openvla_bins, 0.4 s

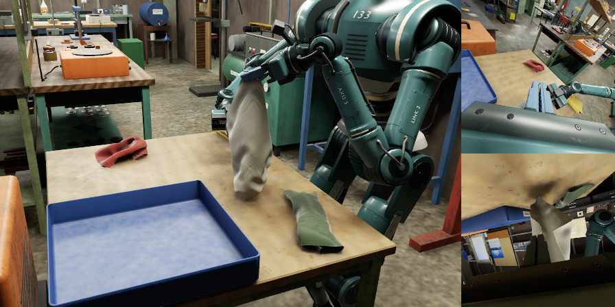R 9 -45 1186, 12 60 -79, 99 -3 12, 2. L 41 -191 1031, -80 19 57, 43 -47 77, 2. Base. Camera 518, 2 -93 -37

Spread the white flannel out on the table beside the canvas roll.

134 86 146 155 114 127 9 148 130 128 132 154 145 9 128 128 128
